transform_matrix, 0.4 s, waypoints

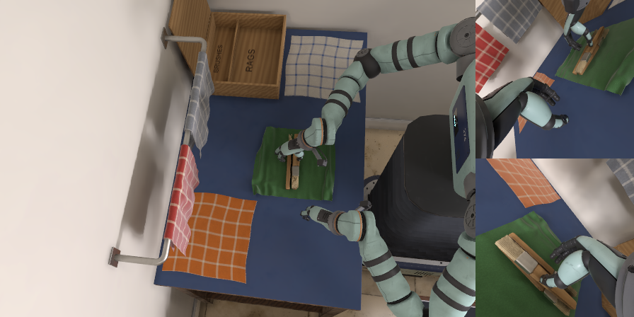R 521 -6 41, -6 0 -100, 100 4 -6, 35, tips 13 16 105, 18 63 106, 3 63 105. L 432 197 82, 8 -4 -100, -94 34 -9, 30, tips 13 -18 104, 18 -61 105, 3 -61 105. Base. Camera 506 538 1364, 13 -37 -92, -99 -12 -9
right matrix: -0.043 0.997 -0.057 0.521 0.999 0.043 -0.005 -0.006 -0.002 -0.058 -0.998 0.041; gripper: 0.035; thumb: 0.013 0.016 0.105; index: 0.018 0.063 0.106; middle: 0.003 0.063 0.105
left matrix: -0.342 -0.937 0.077 0.432 -0.940 0.340 -0.038 0.197 0.010 -0.086 -0.996 0.082; gripper: 0.030; thumb: 0.013 -0.018 0.104; index: 0.018 -0.061 0.105; middle: 0.003 -0.061 0.105
base: 0.000 0.000 0.000

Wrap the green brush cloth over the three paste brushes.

right matrix: -0.043 0.997 -0.057 0.521 0.999 0.042 -0.004 -0.008 -0.002 -0.057 -0.998 0.060; index: 0.018 0.062 0.105
